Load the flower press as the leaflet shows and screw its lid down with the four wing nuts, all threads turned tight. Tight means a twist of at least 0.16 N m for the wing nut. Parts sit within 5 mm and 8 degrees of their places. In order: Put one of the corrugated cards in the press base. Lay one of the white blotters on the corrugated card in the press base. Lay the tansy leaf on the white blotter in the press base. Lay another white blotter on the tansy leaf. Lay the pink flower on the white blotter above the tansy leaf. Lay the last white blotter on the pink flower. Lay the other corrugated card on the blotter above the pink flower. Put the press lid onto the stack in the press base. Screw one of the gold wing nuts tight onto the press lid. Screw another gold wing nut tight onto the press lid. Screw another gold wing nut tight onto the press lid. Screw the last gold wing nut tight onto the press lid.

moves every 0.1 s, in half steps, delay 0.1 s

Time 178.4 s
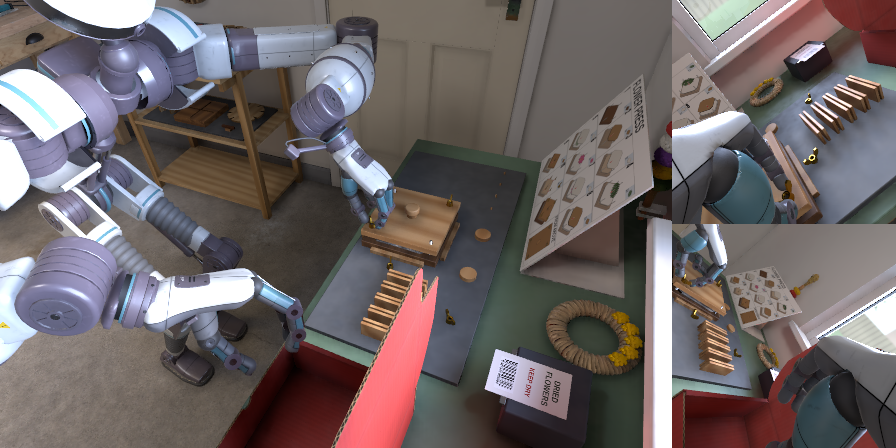C542 R466628338542588479586469541046t522525653i530592654m506591654e310607327 L506659435506600497418506557000t522455650i524423653m509446589e505614565

L502500499497520499500t500495499i501510497m500500496
L502500499497524499500t500495499m500500496
L502500499498530501500t500495499i501508498m500500496
L503500501500532500500t500499500i500503500m500500496e493492531
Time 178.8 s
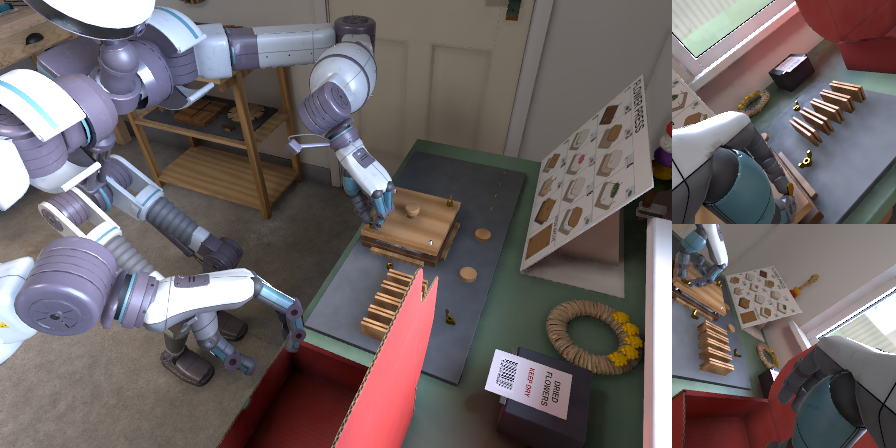C542 R465628338542588479586469541046t522525653i530592654m506591654e310607327 L507659435506600495428508569000t522452650i524427652m509446584e504615569

L500500500500532500500t500500501i500502500m500500496
L500500500498530501500t499502501i500501500
L500502500498532501500i500501500m500499498
L500502500498532501500t498499500i500503500m500498498
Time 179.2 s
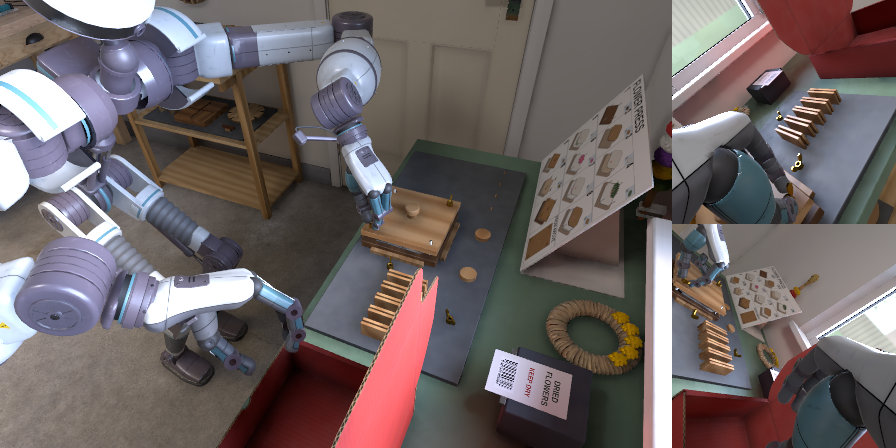C542 R465628338542588479586469542046t522525653i530592654m506591654e310607327 L507659435505600494445508583000t524454651i524425654m509446580e502613574

L500502500501532502500t499497499i501505499
L500502500501532502500t498495499i501507498
L502502499500532500500t498494498i501509497e497492510
L500502500498532501500t498492497i502510496
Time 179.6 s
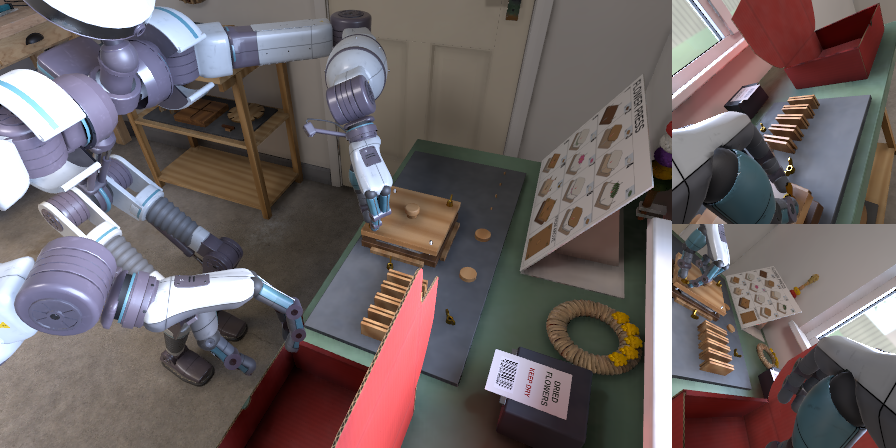C542 R465628338542588479586469541046t522525653i530592654m506591654e310607327 L507659435504600493465508593000t524454651i524425654m509444578e501613577

L500502500499532503500
L500502500501532502500i502510497
L499500498500530500500i502511497
L497500499500524500500
